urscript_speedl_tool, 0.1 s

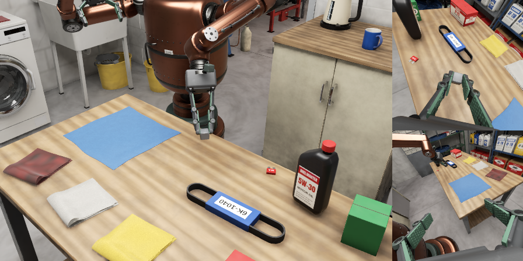R -382 468 1578, 39 60 -70, -86 -2 -50, 138. L 21 632 1018, 7 75 -66, -100 1 -9, 27. Camera 762, 0 53 85, 100 1 0

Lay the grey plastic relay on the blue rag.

speedl(in_tool([0.000, 0.000, 0.000, 0.00, 0.00, 0.00]), a=5) # right
rq_move(0) # right
speedl(in_tool([-0.051, 0.199, -0.049, -0.40, 0.00, 0.46]), a=5) # left
rq_move(255) # left
